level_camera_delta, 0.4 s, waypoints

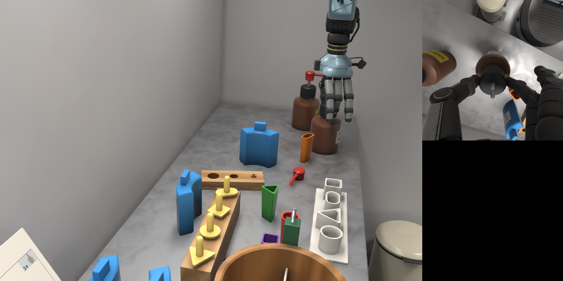R 394 463 1280, 0 100 1, 8 1 -100, 50, tips 0 -38 176, 30 95 176, 0 36 178, -30 95 176. Base. Camera 623, 0 42 91, 100 -1 0

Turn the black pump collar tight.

R499499499500476500503t500498500i500500500m500501500r500501500 B500500500
